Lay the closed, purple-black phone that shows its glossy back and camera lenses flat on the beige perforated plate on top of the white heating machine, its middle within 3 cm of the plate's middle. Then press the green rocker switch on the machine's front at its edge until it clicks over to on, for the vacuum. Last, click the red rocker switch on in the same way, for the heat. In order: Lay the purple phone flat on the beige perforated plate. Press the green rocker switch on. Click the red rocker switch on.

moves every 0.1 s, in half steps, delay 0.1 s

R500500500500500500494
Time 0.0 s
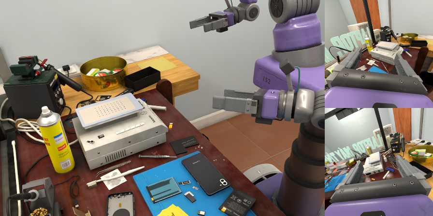C533 R526588519410507458459515590094e577509538 L526594399409507542542534584094e590522344

R498504490501496498500
R495510475503490497500
R492516454505480494500
R491524437508472491500
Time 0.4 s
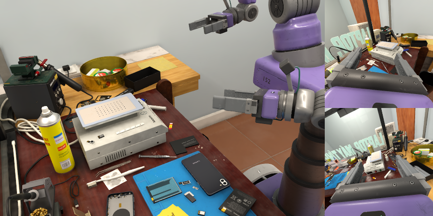C533 R525590514413510451452514587088e575509538 L527594399409507542542534584094e590522344

R489530424512468489500
R490532420512466489500
R490530420513466490500
R490530423513466490500
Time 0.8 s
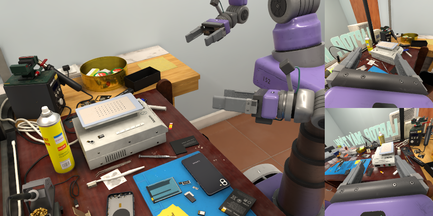C533 R522597497429521433433511574088e569510535 L526594399409507542542534584094e590522344

R490530423512466492500
R490532420514466493500
R488532419515466495500
R488530419515466495500
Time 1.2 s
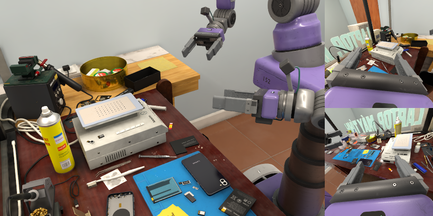C533 R520604479450532419417508555088e560511532 L527594399409507542542534584094e590521344

R488530416515466495500
R488532413517466496500
R488532410518466497500e453518475
R486532409517466499500
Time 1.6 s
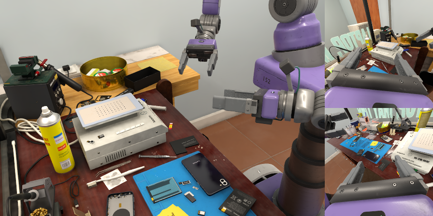C533 R517611460473543414405505532088e550514527 L526594399409507542542534584094e590521344

R486532409517466499500
R483532406517466499500
R482532405517468502500
R484534405517468504500
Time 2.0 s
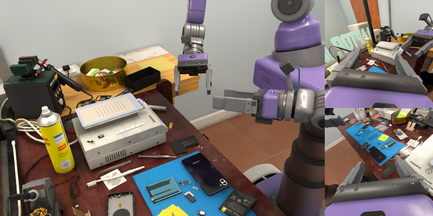C533 R513618439495554416400503507088e536520516 L526594399409507542542534584094e590521344

R486536409517468504500
R488540416519468503500
R493548425519468503500
R500556436519468506500
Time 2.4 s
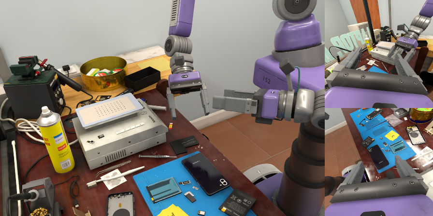C533 R511627421514565425402501483088e525525496 L526594399409507542542534584094e590521344

R505562449519468509500
R510568458519470509500
R511562469516476506500
R510550482513482506500
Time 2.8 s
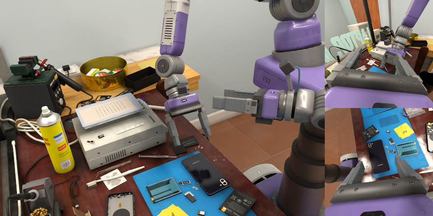C533 R513642411526576440408500460088e519532477 L526594399409507542542534584094e590521344

R505530494509490505500
R503512500
R500502500500500500500
hold
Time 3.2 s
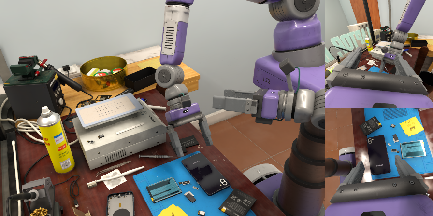C533 R513645410527578443410500457088e519534473 L527594399409507542542534584094e590521344

hold
R507506492
R513518482
R520534467500498500500
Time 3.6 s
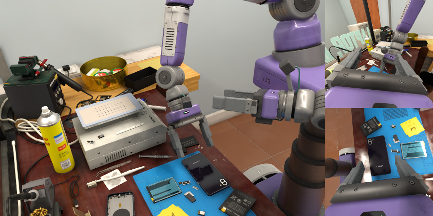C533 R515647408527578443410500457088e518535472 L527594399409507542542534584094e590521344

R524546460
R523546461500498500500
R515538473
R506524487
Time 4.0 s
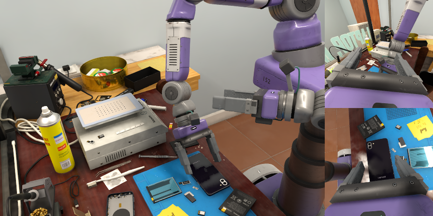C533 R519656401528578444410500456088e517545466 L526594399409507542542534584094e590521344

hold
hold
R500500500500500500460
R500500500500500500460
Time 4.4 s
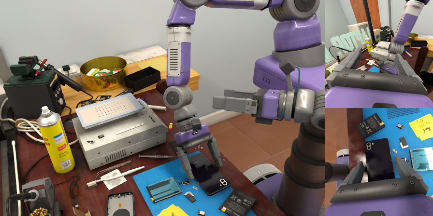C533 R519658400528578444410500456086e516546466 L527594399409507542542534584094e590521344

R500500500500500500460
R500500500500500500460
R500500500500500500490
R500500500500500500490
R500496500500500500490
R500480500
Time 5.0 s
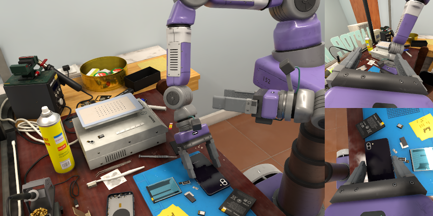C533 R519658400528578444410500456075e516546466 L526594399409507542542534584094e590522344

R500464500
R500458500
R500462500
R500478500
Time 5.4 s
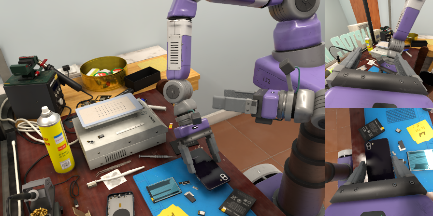C533 R519650400528578444410500456075e518538466 L527594399409507542542534584094e590522344

hold
hold
R499498502
R490484505500508500500
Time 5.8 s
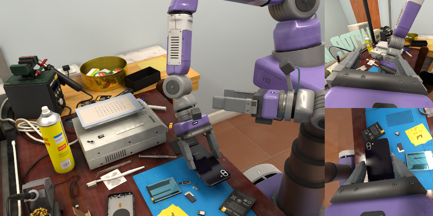C533 R519649400528578444410500456075e518537466 L526594399409507542542534584094e590522344

R481466510500516500500
R470444516500524500500
R460428521498532499500
R454422526500536500500
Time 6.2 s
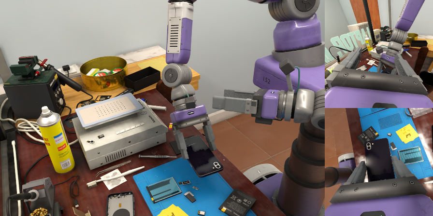C533 R513637404517578439404500473075e521528474 L526594399410507542542534584094e590522344

R451426529500536500500
R447438531500536500500
R446450532500536500500
R442462534500538500500
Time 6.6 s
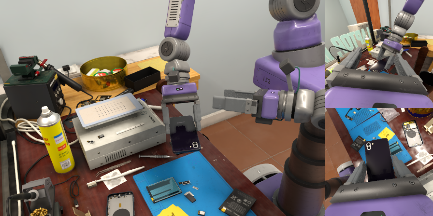C533 R501624410500578437400500500075e527516481 L526594399410507542542534584094e590522344

R439472537500538500500
R436484540500536500500
R435492542500536500500
R434496543500538500500
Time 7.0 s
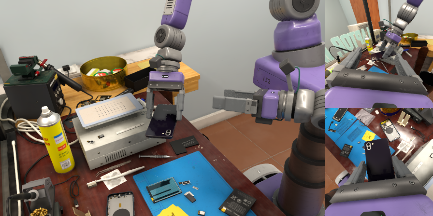C533 R488620419483578440404500528075e529514487 L526594399410507542542534584094e590522344

R432498545500538500500
R433500548500536500500
R433502548500536500500
R431500549500538500500
